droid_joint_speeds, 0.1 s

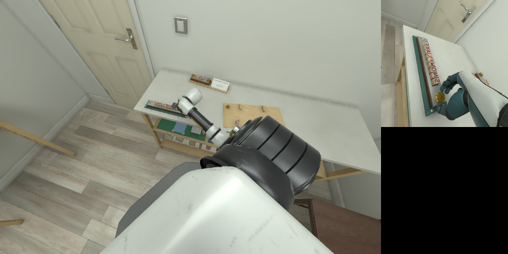R joints 4 23 96 11 -65 18, 471 -387 50, -1 -2 -100, 97 -25 0, 30, tips 15 24 124, 24 69 125, 7 70 125, -10 40 64, -22 40 58. Torso joints 420. Base. Head -43 58. Camera 43 -51 708, 38 -35 -85, -68 -73 0

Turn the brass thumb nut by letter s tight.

[0.23, 0.47, -0.30, 1.71, -0.10, -2.04, 0.69, 0.000, 0.000, 0.000, 0.000, 0.000, 0.000, 0.000, 0.000, 0.000, 0.000, 0.000, 0.000, 0.000, 0.000, 0.000, 0.000, 0.000, 0.000, 0.00, 0.00, 0.00]
